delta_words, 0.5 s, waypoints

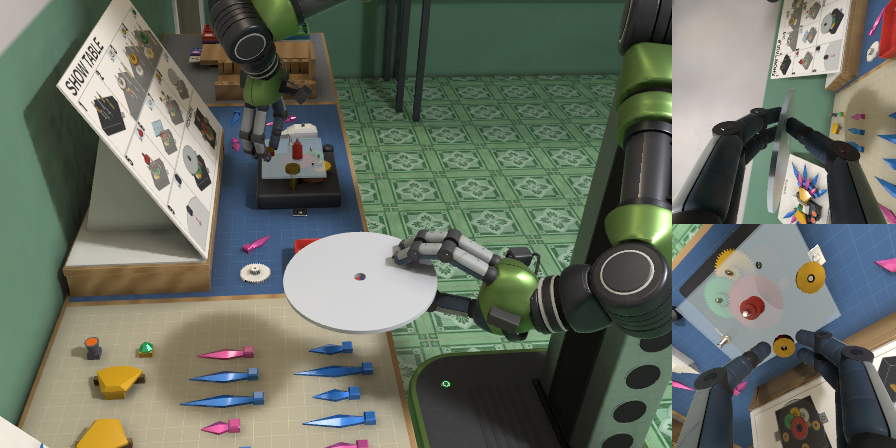R -108 543 1050, -2 100 -1, -42 -1 -91, 27, tips 0 -23 146, 12 21 146, -12 21 147. L 89 448 603, -91 -17 37, -16 98 7, 0, tips 0 9 144, 12 -7 146, -12 -6 146. Base. Camera 625, 1 56 83, 100 -2 0

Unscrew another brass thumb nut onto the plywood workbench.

R right 1 down 1 cw 40 tipright 1 close 13t500508500i500494501m500494500 L up 1 tipaway 0t500474485i500527483m500522488 B500500500
